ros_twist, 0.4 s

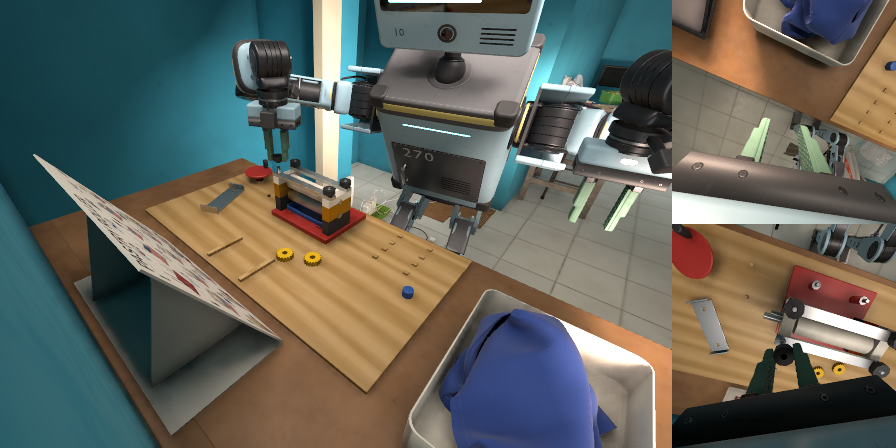R 441 -301 178, 0 0 -100, -34 94 0, 25. L 399 333 196, 0 0 -100, 2 -100 0, 39. Base. Camera 999 197 470, -72 -42 -55, -52 85 2

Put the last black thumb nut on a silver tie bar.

right_twist: {linear: {x: -0.003, y: -0.002, z: -0.005}, angular: {x: 0.00, y: 0.00, z: 0.02}}
right_gripper: {position: 0.011}
left_twist: {linear: {x: 0.000, y: 0.000, z: 0.000}, angular: {x: 0.00, y: 0.00, z: 0.00}}
left_gripper: {position: 0.039}
cmd_vel: {linear: {x: 0.000, y: 0.000}, angular: {z: 0.000}}
